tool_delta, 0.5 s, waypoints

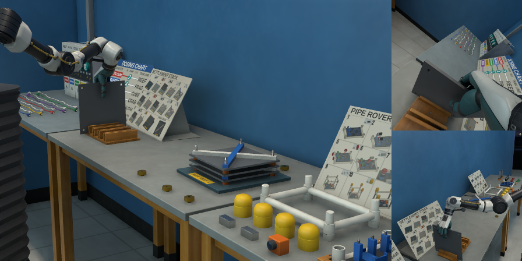R -425 433 2640, 0 100 0, -54 0 84, 21, tips 15 29 125, 21 65 126, 4 65 125, -13 65 122, -27 67 109. Base. Camera 615, 0 22 98, 100 0 0

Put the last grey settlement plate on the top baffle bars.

R500500518500500500492t500507500i500494500m500495500r500495500l500495500 B500500500
